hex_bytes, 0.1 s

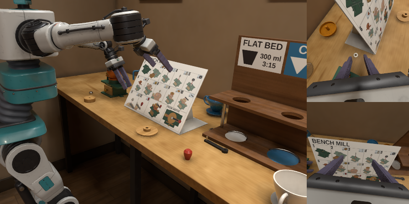R 42 238 1134, 57 71 42, 60 0 -80, 114. L -137 404 1356, 48 86 -17, -33 0 -94, 46. Base. Camera 492, 1 34 94, 100 -3 0

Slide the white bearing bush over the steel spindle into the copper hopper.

8008008008008008001B37FF80A83F8DE8476B5A36800800800
